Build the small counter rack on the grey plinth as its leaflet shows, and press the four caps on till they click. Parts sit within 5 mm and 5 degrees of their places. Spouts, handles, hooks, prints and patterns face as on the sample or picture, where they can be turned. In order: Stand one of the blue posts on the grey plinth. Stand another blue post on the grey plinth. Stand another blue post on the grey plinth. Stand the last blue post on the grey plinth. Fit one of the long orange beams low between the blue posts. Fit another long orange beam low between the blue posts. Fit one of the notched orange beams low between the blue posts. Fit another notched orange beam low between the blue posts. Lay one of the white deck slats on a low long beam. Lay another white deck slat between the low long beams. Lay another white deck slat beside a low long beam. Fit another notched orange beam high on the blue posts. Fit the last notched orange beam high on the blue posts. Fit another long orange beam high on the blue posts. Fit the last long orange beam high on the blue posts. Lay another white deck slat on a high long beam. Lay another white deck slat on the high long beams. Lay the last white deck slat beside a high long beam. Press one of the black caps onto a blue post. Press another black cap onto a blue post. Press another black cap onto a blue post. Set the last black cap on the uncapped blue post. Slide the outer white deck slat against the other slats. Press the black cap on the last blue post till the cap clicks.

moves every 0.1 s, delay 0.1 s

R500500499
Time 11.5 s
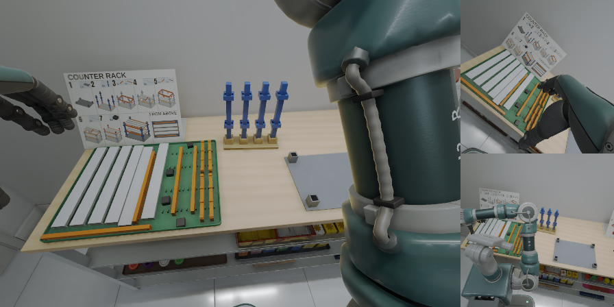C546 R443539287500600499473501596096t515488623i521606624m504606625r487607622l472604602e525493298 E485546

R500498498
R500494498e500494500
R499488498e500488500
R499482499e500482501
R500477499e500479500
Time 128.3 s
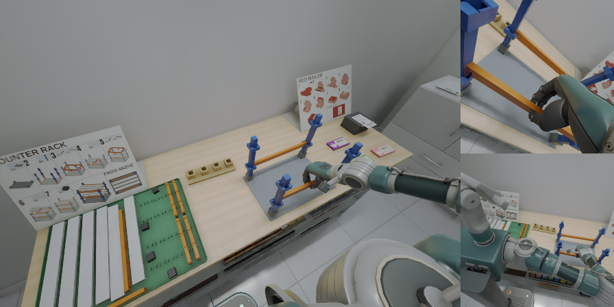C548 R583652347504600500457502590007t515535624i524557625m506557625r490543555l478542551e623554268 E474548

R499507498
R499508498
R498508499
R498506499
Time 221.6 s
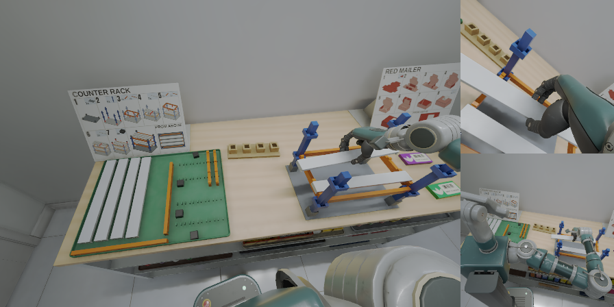C552 R604618340499600497480503598035t515521624i524571625m507571625r490542556l478542551e627557239 E481552

R535525501500506499500
R521521500
R508516500
R500508500501500500500
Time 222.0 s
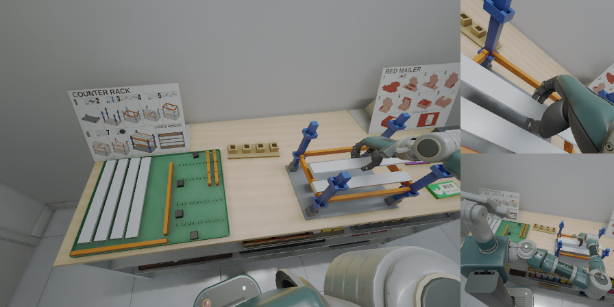C552 R617628341499600497486503599035t515521624i524571625m507571625r490542556l478542551e626558239 E481552

hold
hold
hold
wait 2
R498499500
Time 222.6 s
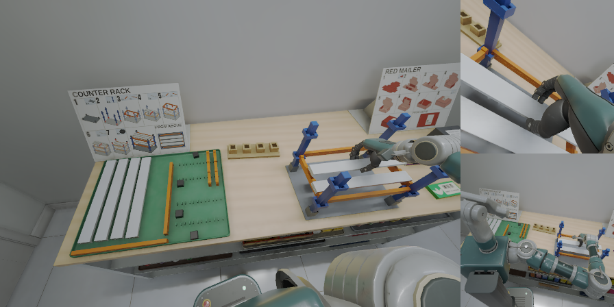C552 R617629341499600498487502599035t515521624i524571625m507571625r490542556l478542551e626558240 E481552

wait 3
R496504500
R493508500500500499500
R494509499500500498500
R497508499
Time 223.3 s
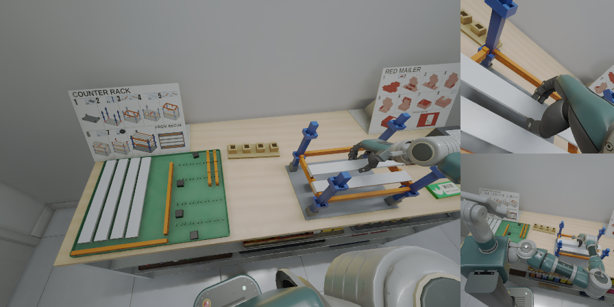C552 R615632341500600498487502599035t515521624i524571625m507571625r490542556l478542551e627558241 E481552

R500506500
R502504500
R502503500
R500503500500501501500
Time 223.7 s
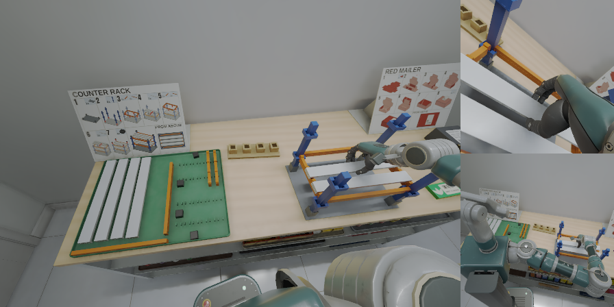C552 R616634341501600498487502599035t515521624i524571625m507571625r490542556l478542551e627558242 E481552

R498503500500501502500
R498502499500500502500e500504501
Re500504500
R499500499t501514497m499494499r500501500
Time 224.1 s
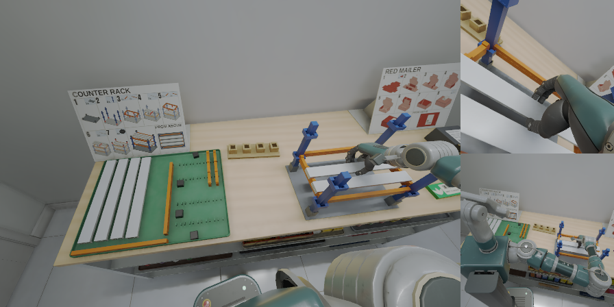C552 R616635341498600497487502599035t515521624i524571625m507571625r490542556l478542551e627558242 E481552

hold
hold
Rt501510498i500495499m500495499
Rt500503500i500498500m500498500
Rt500499500i500501500m500501500
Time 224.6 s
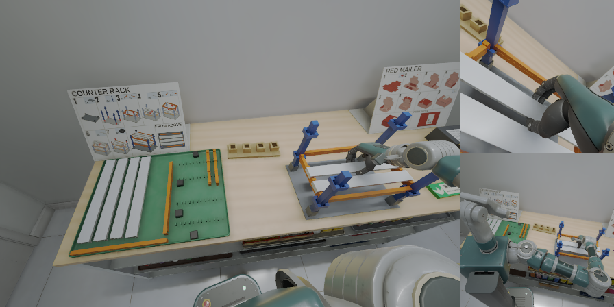C552 R616635341498600497487502599036t515521624i524572626m506572626r490543556l478542551e627558242 E481552

Rt500499500i500501500m500501500
Rt500499500i500502500m500502500
Rt500498500i500502500m500502500
Rt500497500i500503500m500503500
Rt500496500
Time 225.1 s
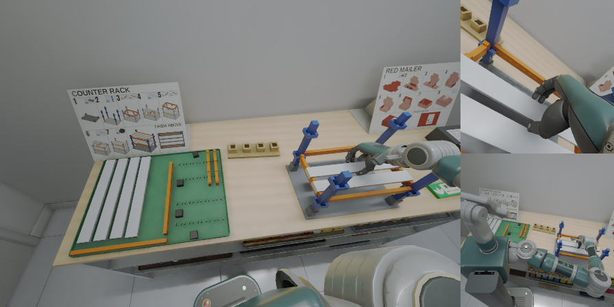C552 R616635341498600498487502599041t515519624i524575626m506575626r490543556l478542551e627558242 E481552

hold
hold
R499499499t500497500
R499496500
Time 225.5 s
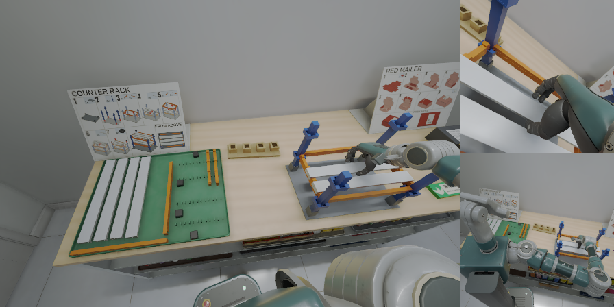C552 R616635341498600498487502599044t515518624i524576626m506576626r490543556l478542551e627558242 E481552

R499492500
R498488499
R497484499t500498500i500503500m500503500r500498503l500499503
R491475499500498500500r500497504
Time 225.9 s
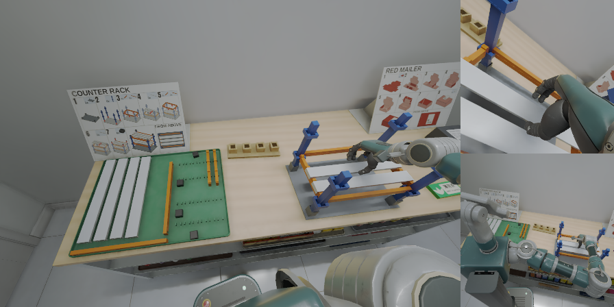C552 R616631341498600497487502599046t515515624i524576626m506576626r490543556l478542551e627558241 E481552

R483468499500495500500t500499500r500498507l501498506
R468467498500490500500l500499503e500500497
R456471497500486500500r500500504l500500503e500502501
R448473497500484500500r500500502l500500502e500502508
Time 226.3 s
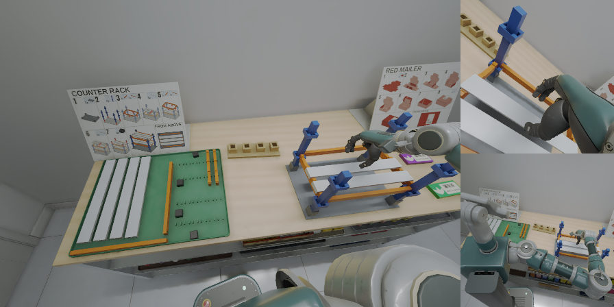C552 R605618341499600498475502597050t515514624i524579626m506579626r490540564l478540556e626557239 E481552

R447473498500484500500r500500502e501499511
R448475498500484500500e501499516
R451477497500484500500r500500501l501500501
R452482497500485500500
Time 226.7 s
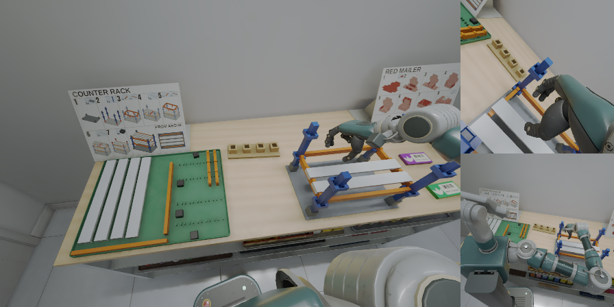C552 R587610340499600498456502590050t515514624i524579626m506579626r490540566l478540558e627558243 E481552

R453489497500485500500
R449499498500484500500l500499501
R445507498500483500500
R443514497500483500500e496497537
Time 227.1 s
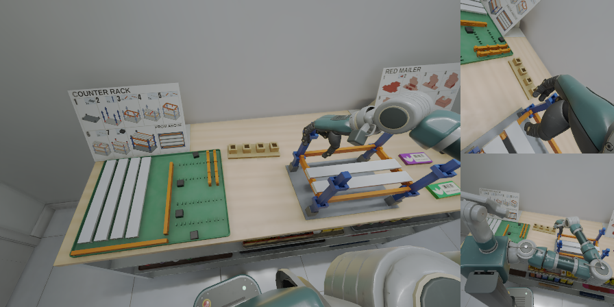C552 R565607339501600498435502576050t515514624i524579626m506579626r490540566l479539559e627555256 E481552

R443518497500482501500e494498540
R444519497500482501500
R444519496500482500500
R444518496501483500500
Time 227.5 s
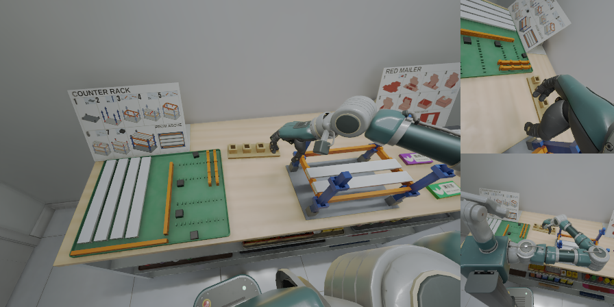C552 R542614338501600497418502557050t515514624i524579626m506579626r490540566l478539560e623554274 E481552

R444519496501483500500
R444519496500483500500
R444518496500484500500e471499552
R444518496501486501500e466499549
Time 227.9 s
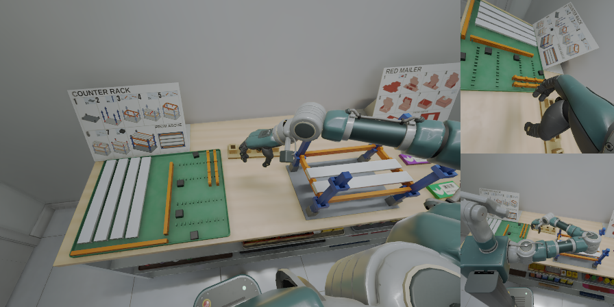C552 R520623336502600498407503536050t515514624i524579626m506579626r490540566l478539560e612554295 E481552

R444518496501489501500
R444519495500491500500
R445518495500492500500
R445517495501493501500e453509536
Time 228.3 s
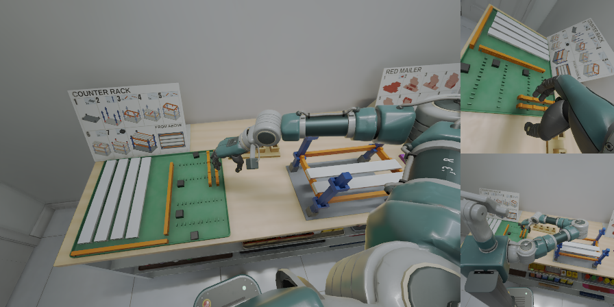C552 R501630335502600498403503524050t515514624i524579626m506579626r490540566l478539560e600555310 E481552

R445518495501493501500
R445518496500493500500
R444518496500493500500
R444517496501493501500
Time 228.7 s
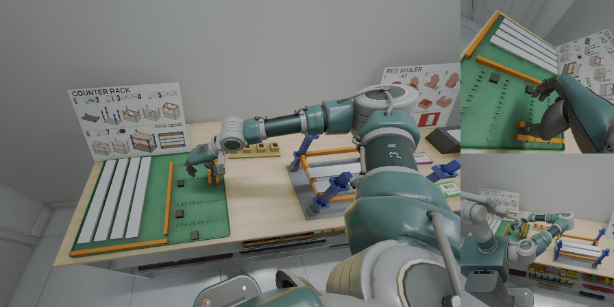C552 R479637334502600498401503514050t515514624i524579626m506579626r490540566l478539560e580559323 E481552

R445518495501492501500e448514515
R445518496501493500500e445512512
R445518496500493500500
R445518496500493500500
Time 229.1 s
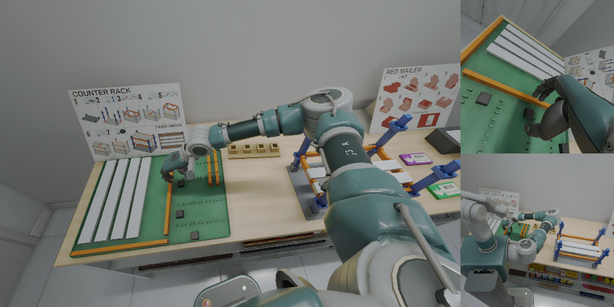C552 R456645333503600499400503503050t515514624i524579626m506579626r490540566l478539560e557565330 E481552

R446517496501493501500
R446518496501493501500
R446518496501493501500e445521489
R450517497501493500500e447520485
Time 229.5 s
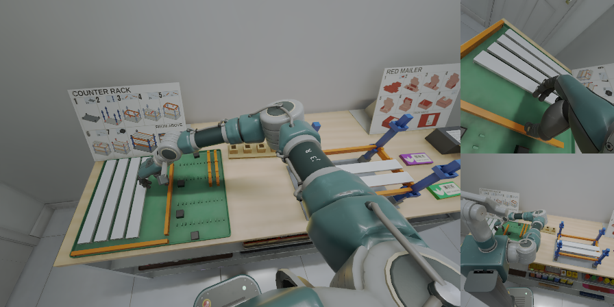C552 R434652332502600499400502493050t515514624i524579626m506579626r490540566l478539560e535573329 E481552

R457515497501494500500e453519483
R471514497
R485511498
R496507499
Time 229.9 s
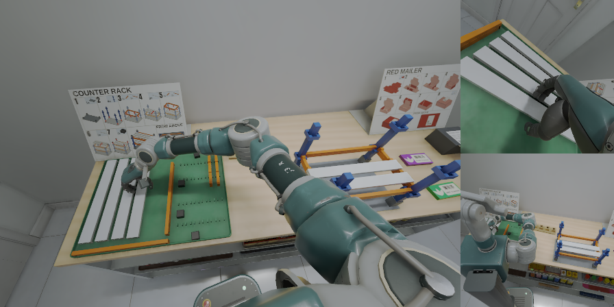C552 R420659331503600499401502486050t515514624i524579626m506579626r490540566l478539560e517580323 E481552

hold
R501500499500499500500
hold
hold
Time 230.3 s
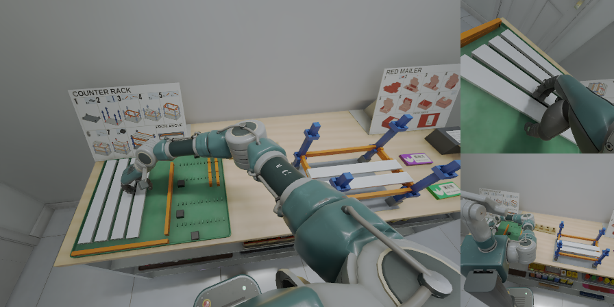C552 R419660331502600500401502485050t515514624i524579626m506579626r490540566l478539560e515582321 E481552

R498502499
R496504499
R496506498
R498505498
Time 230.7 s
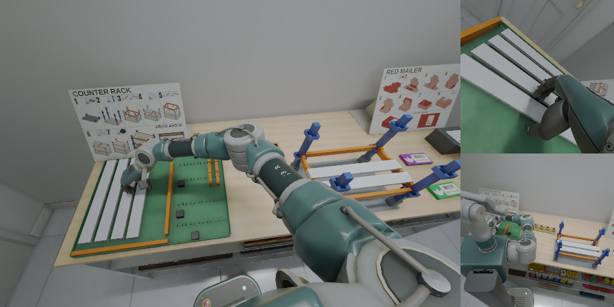C552 R418661331502600499401502485050t515514624i524579626m506579626r490540566l478539560e514583321 E481552

R499504499
R500503499
R502502499
R504502499
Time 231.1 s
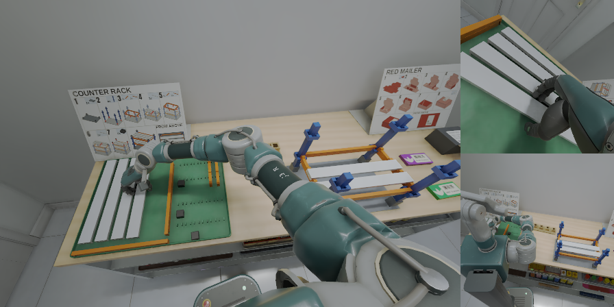C552 R418663331502600499401502485050t515514624i524579626m506579626r490540566l478539560e513584320 E481552

R505502500
R504503499
R502504499
R500504498
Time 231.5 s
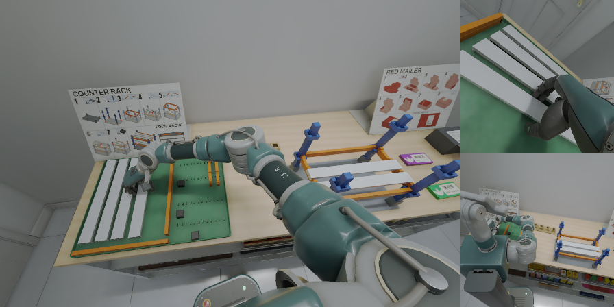C552 R419664331502600499401502485050t515514624i524579626m506579626r490540566l478539560e515585320 E481552

hold
hold
Rt500503500i500497500m500497500
Rt500505500i500495500m500494500
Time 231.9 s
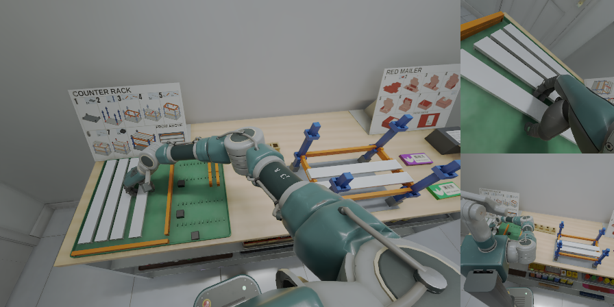C552 R419665331502600499401502485049t515514624i524578626m506579626r490540566l478539560e515585320 E481552

Rt500505500i500494500
Rt500504500i500494500m500494500
Rt500504500i500494500m500494500
Rt500504500i500494500m500494500
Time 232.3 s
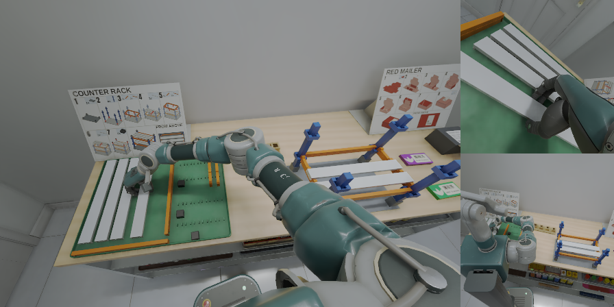C552 R419665331502600499401502485037t515519624i524571626m506571626r490540566l478539560e515585320 E481552

Rt500502500i499498500m500498499
Rt501509499i499497499m500497498r500500498l501500499
Rt501515497i499495498m500495497r500500497l501500497
Rt501516497i499493498m500494498r500500497
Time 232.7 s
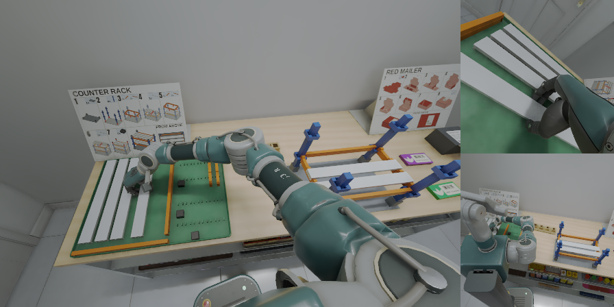C552 R419665331502600499401502485035t515520625i524570626m506570625r490540564l479539558e515585320 E481552

Rt501516497i499492498m500492498r500500497l501500497
R500497499t501515497i499491498r500500497
R500495499r500500497l500500498
R500490499r500500497l500500498
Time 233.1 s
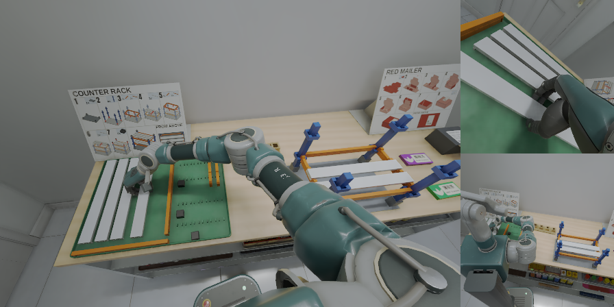C552 R419665331502600499401502485035t515520624i524570625m506570625r490540561l479539555e515585320 E481552

R500485498
R500480498r500501497l500501498
R500479498e504487506
R500486499e502490504
